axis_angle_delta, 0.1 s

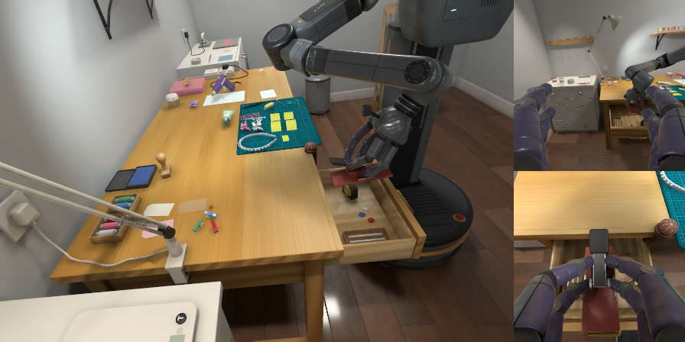R 406 -392 788, 0 -56 -83, -100 0 0, 15, tips 22 -17 175, 22 18 176, -22 23 176, -22 -22 175. L 606 59 1079, 6 -100 -7, -99 -6 -9, 151, tips 22 88 176, 22 -88 176, -22 -88 176, -22 88 176. Camera 1041 -625 1261, -81 -6 -58, 2 99 -13

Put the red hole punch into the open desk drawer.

right position: 0.0 0.1 -4.4; rotation: -0.98 -0.19 0.02 2.3; gripper: 0.0; thumb: 0.0 2.4 -1.2; index: 0.0 -3.3 -1.7; middle: 0.0 -3.5 -1.7; ring: 0.0 3.5 -1.6
left position: 0.0 0.0 0.1; rotation: -0.47 -0.47 -0.75 0.1
